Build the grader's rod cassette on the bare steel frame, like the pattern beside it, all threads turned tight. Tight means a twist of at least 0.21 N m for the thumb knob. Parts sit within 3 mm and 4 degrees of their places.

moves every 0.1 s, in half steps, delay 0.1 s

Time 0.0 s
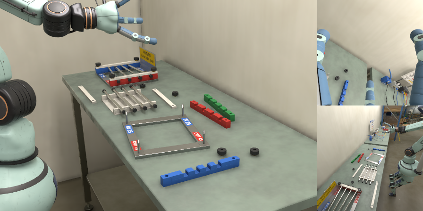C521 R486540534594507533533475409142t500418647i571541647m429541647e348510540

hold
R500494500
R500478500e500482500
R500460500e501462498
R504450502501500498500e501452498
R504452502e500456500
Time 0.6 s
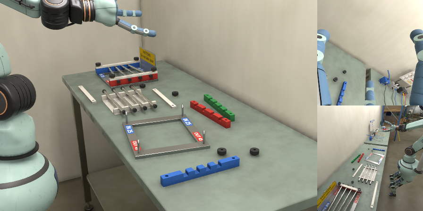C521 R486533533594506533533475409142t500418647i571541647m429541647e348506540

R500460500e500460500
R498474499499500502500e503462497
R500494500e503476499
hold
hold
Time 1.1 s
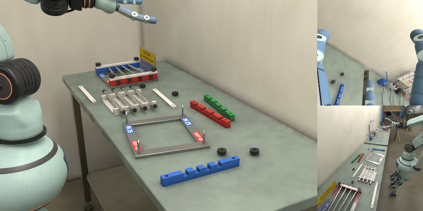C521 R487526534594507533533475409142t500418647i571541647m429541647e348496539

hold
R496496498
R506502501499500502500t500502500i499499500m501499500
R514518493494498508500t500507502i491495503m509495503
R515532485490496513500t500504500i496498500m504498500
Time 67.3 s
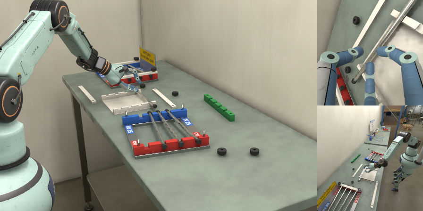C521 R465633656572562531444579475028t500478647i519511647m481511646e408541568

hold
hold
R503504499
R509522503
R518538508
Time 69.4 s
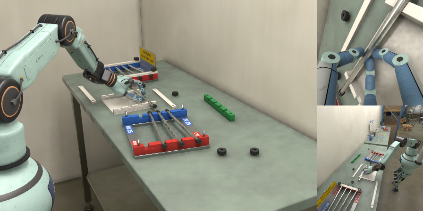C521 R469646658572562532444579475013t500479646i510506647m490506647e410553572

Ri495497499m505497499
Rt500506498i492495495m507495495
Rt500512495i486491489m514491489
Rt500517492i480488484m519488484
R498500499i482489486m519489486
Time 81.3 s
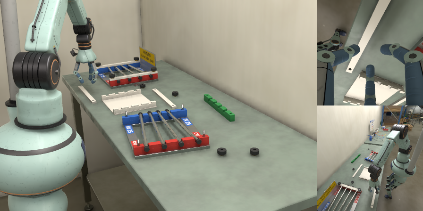C521 R407634688500600500592500540043t500470647i526515647m474515647e407519618

hold
hold
hold
R497518495500498500500
R495536490
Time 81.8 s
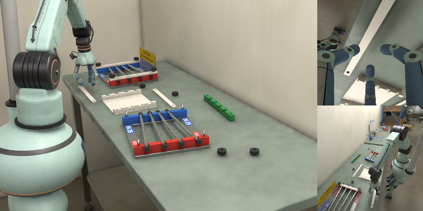C521 R407636688500600500591500541043t500470647i526515647m474515647e406521620

R495544490500498500500
R496542492
R497536495
R498530499
R500518500
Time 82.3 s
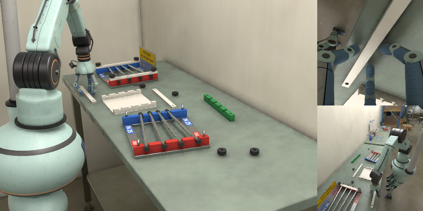C521 R406647686500600500590500543043t500470647i526515647m474515647e406525623

hold
hold
Rt500507500i494497500m506496500
Rt500512500i489494500m511493500
Rt500505499i496498499m504498499
Rt500505498i493496497m507496497
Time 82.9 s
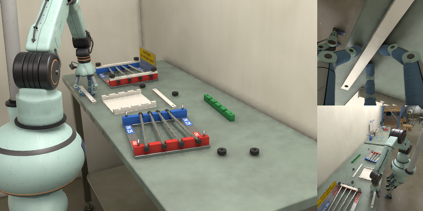C521 R406648686500600500590500543033t500476647i521512647m479512647e406526624

Rt500505497i494496496m506496496
Ri495496498m505496498
Ri497497499m503497499
Ri497497499m504497499
hold
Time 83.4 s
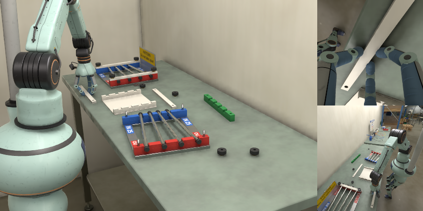C521 R406648686500600500590500543025t500478646i517510645m483510645e406526624

hold
R502476501
R506450496500502500500
R523434474500514500500
R544436450500528500500
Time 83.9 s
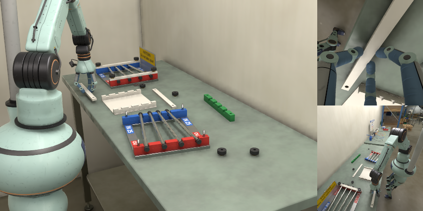C521 R406643686500600500591500542024t500478646i516510645m485511645e406523621

R567454427500542500500m502496499
R581476411500552500500
R587486405500554500500
R587488405498554499500
R587488405498554499500
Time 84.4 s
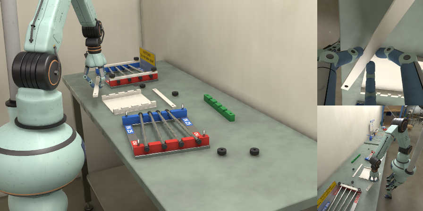C521 R424633666500600501600500504024t500478646i516510645m484510646e415509605

R584488406498554499500
R584488406498554499500
R587488405498554499500
R587488405498554499500
R587488405498554499500
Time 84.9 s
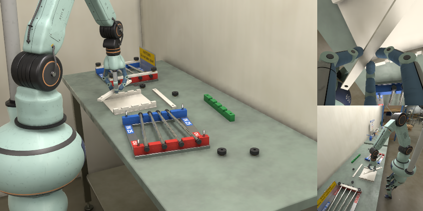C521 R448630640500600500589501454024t500478646i516510645m484510646e424501590

R587488405498556499500
R587488405498554499500
R587488405499554497500
R586488407499554497500
R583492412498550499500
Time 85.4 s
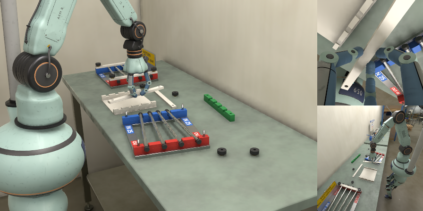C521 R471626615500600501555501416024t500478646i516510645m484510646e431498576

R575500422498544499500
R550518447498530499500
R525532475498516499500i498496499m502496498
R508526494
hold
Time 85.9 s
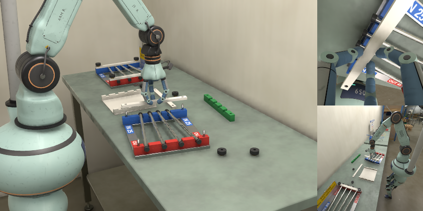C521 R487629598499600500524501403024t500478646i516510645m484510645e439500570

R500500500
hold
hold
hold
R496506501501500498500
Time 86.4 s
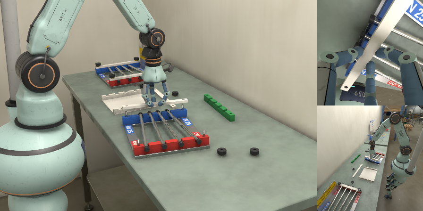C521 R487630598500600500523500403024t500478646i516510645m484510645e440500571

R493514502501498496500
R493516502
R497512501
R500508500i497498498m503498498
hold
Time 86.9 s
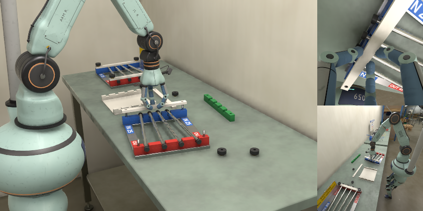C521 R486633598501600500524500403024t500478646i516510645m484510645e441501572

hold
hold
R500492500501502503500i499497499m501497499
R501488498501502504500
R501498498501500504500
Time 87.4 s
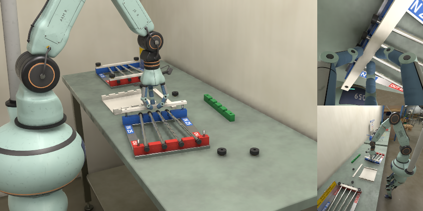C521 R486633598500600501523501403023t500478646i515510645m485510644e441501572

R500510500
hold
hold
hold
R498506499
R500514500503500499500
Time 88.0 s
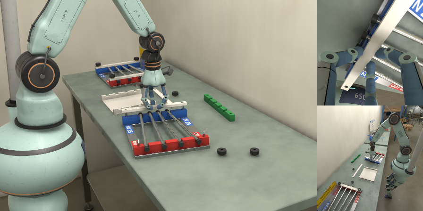C521 R486633598499600501524501403023t500478646i515510645m485510644e442502572

R500518500
R500516500
hold
hold
R498500499
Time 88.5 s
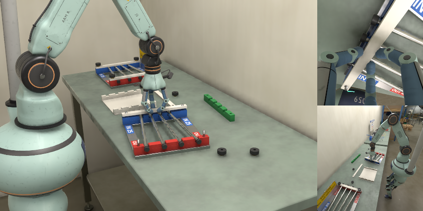C521 R486637598499600502524502403023t500478646i515510645m485510644e444503573

hold
R500502500
R500506500
R500510500
R500508500
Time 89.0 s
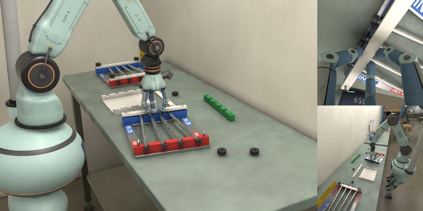C521 R486638598499600502524502403023t500478646i515510645m485510644e444503573

hold
hold
Rt500504499i498498499m502498499
R500498500t500501500i499499500m501499500
Rt500499500i501501500m499501500
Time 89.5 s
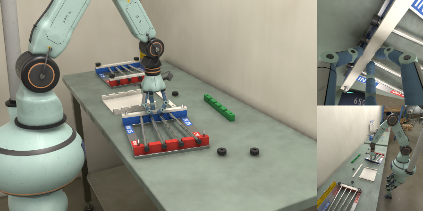C521 R486639598499600502524502403023t500478646i515510645m485510644e445504573

Rt500497500i503501500m497501500
Rt500497500i504502500m496502500
Ri503501500m497501500
R499496502500498500500i503501501m497501501
R499474502t500499500i503501501m496501501
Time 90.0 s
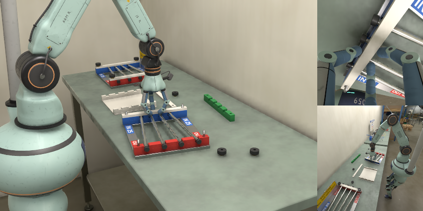C521 R486638598499600502524502403031t500474646i519512645m482512645e445504573

R501454509501492498500t500498500i504501501m496501501
R506458540504470493500m496501501
R512472576506446487500i503501501m497501501
R516482596506432483500
R518486603506424481500t500499500i502501500m498501500
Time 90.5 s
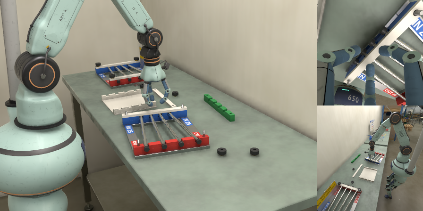C521 R487630607504600505545503411038t500472646i523513646m477513646e439501573

R519490606504424482500
R521494606498424487500
R520498608492422491500i501500500
R519502608489424496500t500499500i501501500m499500500
R517506605487426502500
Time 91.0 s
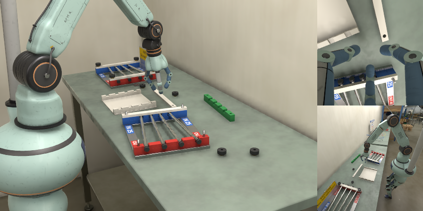C521 R493627635511599511592494462041t500471647i525514646m475514646e441506585

R517510599484428505500
R519514589485434508500
R518518578489442509500m499501500
R512530553494462506500
R504538525497480501500
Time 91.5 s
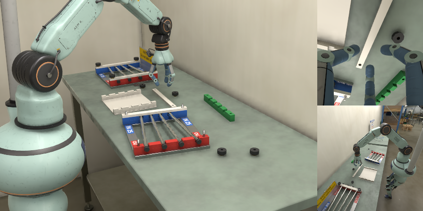C521 R497630661501600501597499526043t500471647i525515646m474514646e448524603

R501526509
hold
hold
hold
R500518500
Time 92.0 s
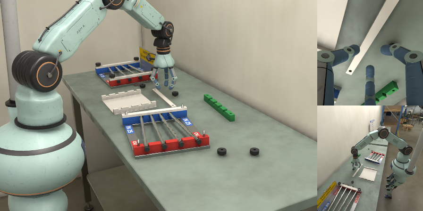C521 R497636664500600500594500535044t500471647i525515646m474515646e450529606

R497536501
R496544501500498500500
R498542499
R498538499
R500530500
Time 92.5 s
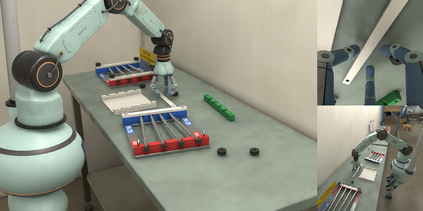C521 R497645664500600500594500535044t500471647i525515646m474515646e451533608

R500516500
R500506500
hold
Rt500506500i496497500m504497500
Rt500512500i491494500m510494500
Ri491494500
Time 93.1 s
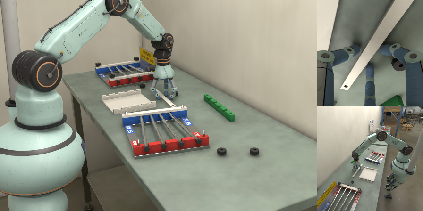C521 R497648664500600500594500535042t500472646i525515646m474515646e452536609

Rt500505500i496498500m506497500
Rt500499500i501500500m505497500
Rt500504498i497497498m503497498
Rt500508497i492494496m506495496
Ri492495497m506496496
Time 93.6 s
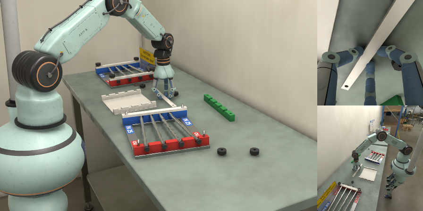C521 R497648664500600500594500535027t500478647i519511646m482511647e452536609

Ri494496498
Ri495496498
hold
hold
R500474500
R501444498
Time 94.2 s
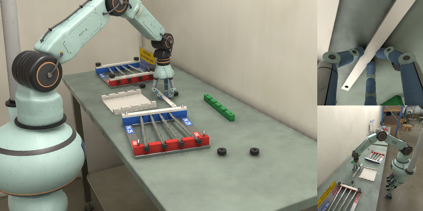C521 R497648664500600500594500535023t500479647i516511646m484511645e452536609

R503416486500496500500
R505406468500488500500
R505418436500478500500
R502444408499470502500
R500470388499464502500
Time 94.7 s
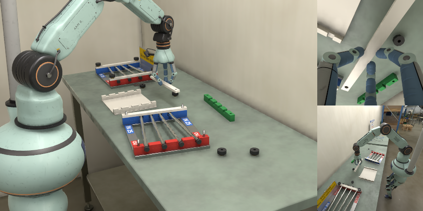C521 R497627654501600501589499546023t500479647i515511646m485511645e448522600

R501488378497460501500
R502498374497458501500
R502500374498458499500
R502500374498458499500
R502500374497458501500
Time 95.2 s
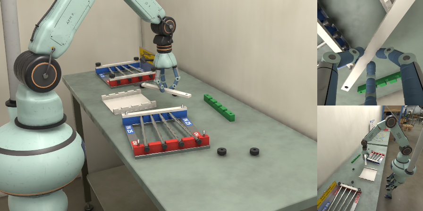C521 R498625621501600501565499576023t500479647i515511646m485511645e445507582

R503500372497458501500
R504500375498458499500
R504500375498456499500
R503500372497456501500
R505500373497458501500
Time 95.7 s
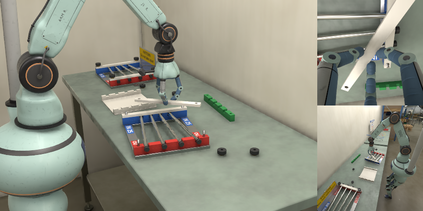C521 R499625587500600501530499595023t500479647i515511646m485511645e442501567

R505500373498458499500
R504500375498458499500
R502500374497458501500
R504502381497460501500
R504508396498466499500
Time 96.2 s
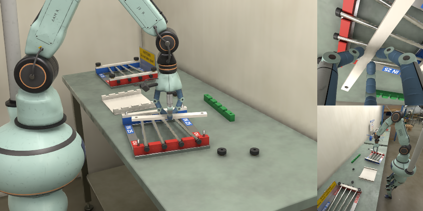C521 R500625553500600501492499600023t500479647i515511646m485511645e442498553

R503522429498476499500
R501532465498488499500
R502522488
R501508496498498499500
R500500500
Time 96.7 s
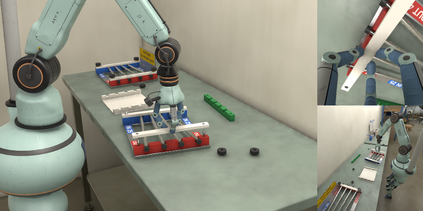C521 R501630540500600501477499597023t500479647i515511646m485511645e446500546

R500500500498500499500
hold
hold
R503508505496500501500
R506516508491500501500
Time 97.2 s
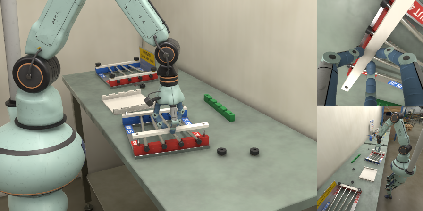C521 R501630540500600500476500597023t500479647i515511646m485511645e446500547

R504520506
R502516501
R500508500
R500504500
hold
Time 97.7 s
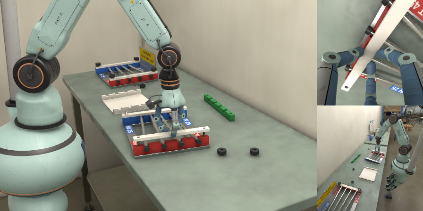C521 R501634541500600496476504597023t500479647i515511646m485511645e449502548

hold
R500506500498500499500
R500514500
R499516502
R499516502
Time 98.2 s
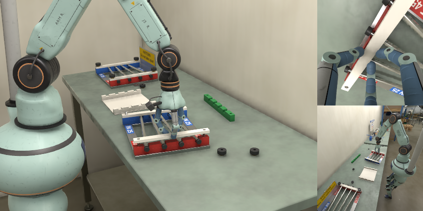C521 R501636541500600495476505597023t500479647i515511646m485511645e450503548

R500510500
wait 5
R498504499500500500500
hold
hold
R500506500
hold
R502504501
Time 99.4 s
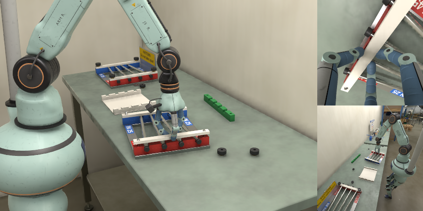C521 R501637541500600495477505597022t500480647i514511645m486511644e451504548

hold
hold
R500504500
hold
hold
R499504502
hold
hold
R498504499
hold
hold
R501504498
hold
R502504501
R501504503
hold
R500504500
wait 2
R499504502
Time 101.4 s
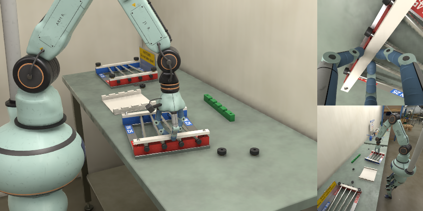C521 R501637541500600495477505597021t500480647i514511645m486511644e451504548

hold
R497504501
R498504499
hold
R501504498
hold
hold
R502504501
R501504503
hold
R500504500
hold
hold
R499504502
hold
hold
R498504499
hold
R501504498
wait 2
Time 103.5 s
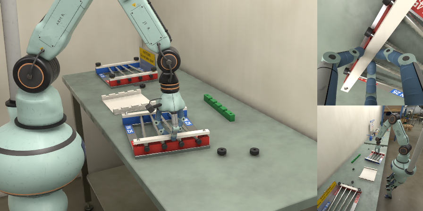C521 R501637541500600495477505597021t500480647i514511645m486511644e451504548

R502504501
R501504503
hold
R500504500
hold
hold
R499504502
hold
hold
R498504499
hold
R501504498
hold
R502504501
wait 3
R500504500
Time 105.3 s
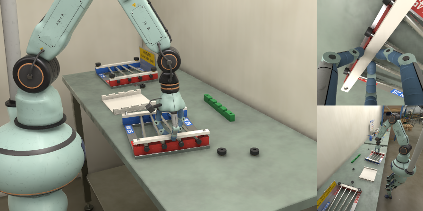C521 R501637541500600495477505597021t500480647i513511645m486511644e451504548

hold
hold
R499504502
hold
hold
R498504499
hold
R501504498
hold
R502504501
hold
hold
hold
R500504500
hold
hold
R499504502
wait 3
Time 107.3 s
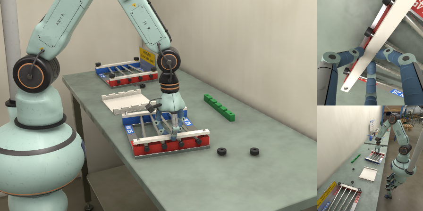C521 R501637541500600495477505597021t500480647i513511645m486511644e451504548

R498502499
R501504498
hold
R502502501
hold
hold
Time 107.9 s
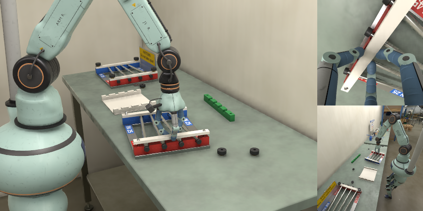C521 R501637541500600495477505597021t500480647i514511645m486511644e451504548

hold
hold
R500504500
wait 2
R500500500
R500496500
R500496500
hold
R500500500
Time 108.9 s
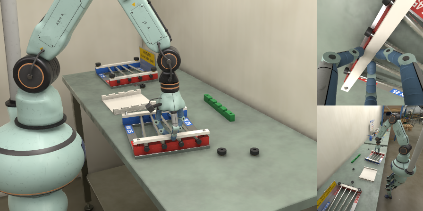C521 R501636541500600495476505597021t500479647i514511645m486511644e451503548

R500504500
R500506500
R500506500
R500506500
R500508500
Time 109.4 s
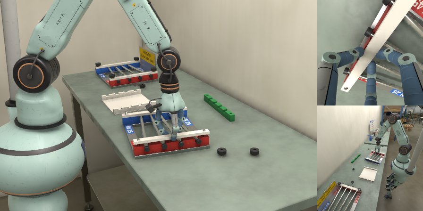C521 R501637541500600495476505597021t500480647i514511645m486511644e451504548

hold
hold
hold
hold
R500498500
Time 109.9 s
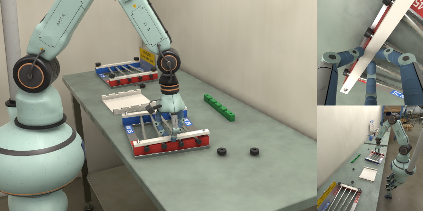C521 R501638541500600495476505597021t500479647i514511645m486511644e452504548

R500496500
R500496500
hold
R499500497
hold
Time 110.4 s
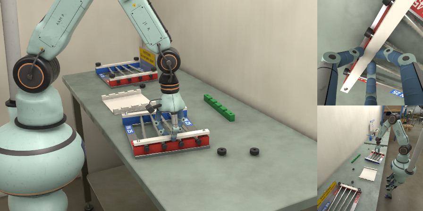C521 R501637541500600495476505597021t500479647i514511645m486511644e451504548

R500502500
hold
R500502500
hold
hold
hold
